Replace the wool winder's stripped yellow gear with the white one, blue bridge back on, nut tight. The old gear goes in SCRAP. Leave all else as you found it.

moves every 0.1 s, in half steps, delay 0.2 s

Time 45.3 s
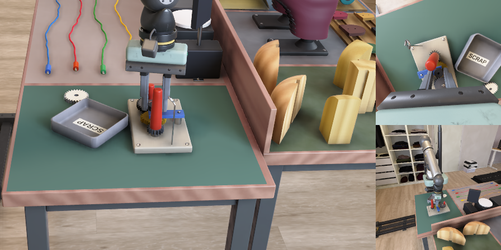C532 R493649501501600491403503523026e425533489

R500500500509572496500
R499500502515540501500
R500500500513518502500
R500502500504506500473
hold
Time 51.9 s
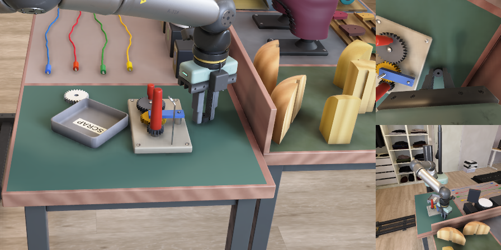C532 R519660512500600500582500557021e447575464

hold
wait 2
R500500500500528500500
R500498500500556500500
R500496500500580500500e498486508
R499496502500596500500
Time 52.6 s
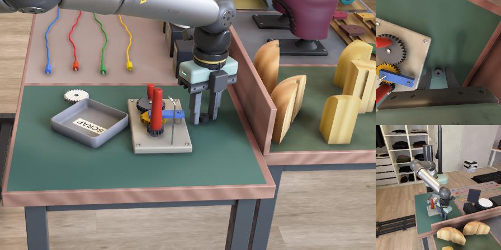C532 R519660512500600500592500539034e447574465

R500496500500602500500
R500496500500604500500e496478516
R500496500500606500500
R500496500500604500500e497478519
R500494500498604499500
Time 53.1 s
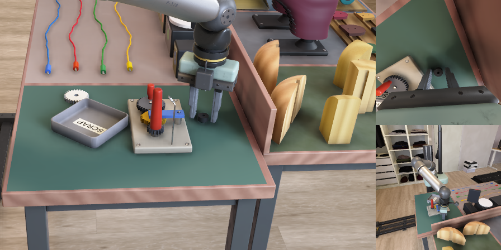C532 R519659512500600500589500455034e446568469

R500496500498604499500e497480519
R499496502500604500500
R501496498500606500500
R500496500500604500500
R500496500501598498500e495482520
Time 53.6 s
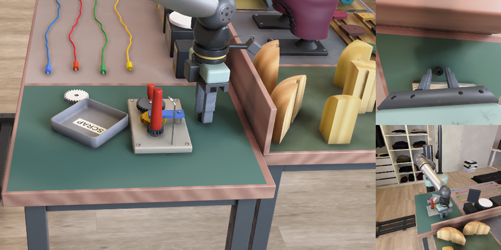C532 R519657512500600500511500401034e445562475

R500498500500574500500
R500494500500546500500
R500480500500526500500
R500460500498520499540
R500436500496524498540
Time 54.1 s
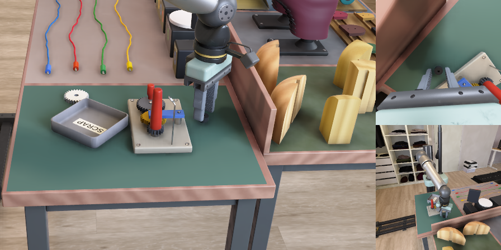C532 R519655512500600500444500417034e444558479

R500418500496532500539
R499410497496536498500e476460513
R496416494496534498500e474462507
R487440478496532498500e473464500
R476470463496528498500
